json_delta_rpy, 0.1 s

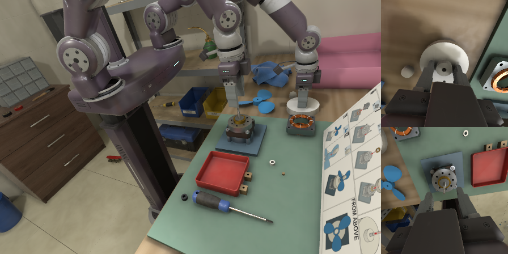R 397 -21 179, 1 1 -100, -2 -100 -1, 53. L 569 199 39, 0 0 -100, -1 -100 0, 44. Base. Camera 584 -545 497, -49 66 -57, 87 43 -24

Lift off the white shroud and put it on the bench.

{"right": {"position": {"x": 1.3, "y": 0.4, "z": -18.8}}, "left": {"position": {"x": 0.3, "y": 0.1, "z": -0.3}}}
